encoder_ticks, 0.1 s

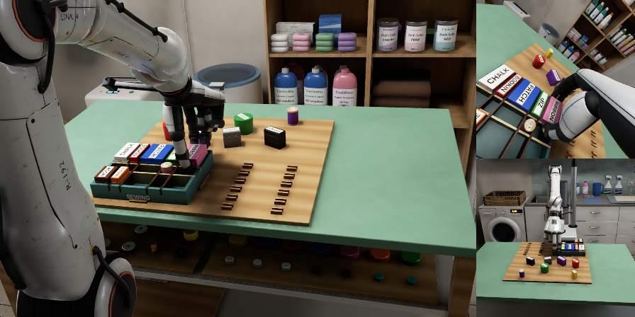R joints -3 -6 125 -13 27 1, 575 35 63, 1 -1 -100, 100 -1 1, 69, tips 22 20 177, 34 110 178, 9 109 177, -14 61 80, -31 60 72. Torso joints 412. Base. Camera -332 -343 559, 84 26 -47, 25 -97 -8
2017,1976,3475,1897,2354,2060,69,22,20,177,34,110,178,9,109,177,-14,61,80,-31,60,72,412,0,0,2048

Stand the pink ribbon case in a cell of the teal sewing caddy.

2018,1972,3467,1898,2369,2052,74,22,17,177,34,113,178,9,113,177,-15,61,80,-31,60,72,412,0,0,2048
